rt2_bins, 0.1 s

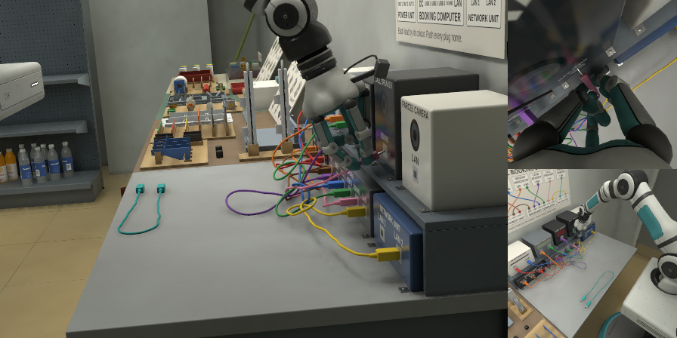R 760 -193 129, 39 -7 -92, -92 -1 -39, 30, tips 0 28 100, 11 -3 148, 12 17 147, -12 17 147, -13 -4 149. Base. Camera 557 -1286 379, 3 97 -23, 100 -4 -7

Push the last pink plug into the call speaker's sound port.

0 128 128 128 128 128 128 207 128 128 128 128 128 128 128 128 128 128 128 128 128 128 128 128 128 128
